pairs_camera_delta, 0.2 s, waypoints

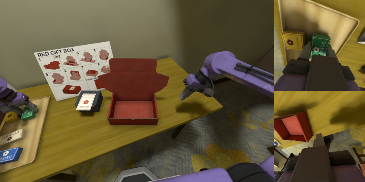R 229 29 539, -34 63 70, 94 23 25, 0. L -624 115 620, 1 65 76, 91 -33 27, 51. Base. Camera 568, 0 -66 -75

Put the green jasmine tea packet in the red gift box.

R: position x=+0 y=+0 z=+0 grip=+1 | L: position x=+12 y=-31 z=-37 rotation rx=+0.0 ry=+1.2 rz=+1.3 grip=-3 | base forward=+0 left=+0 turn_left=+0.0
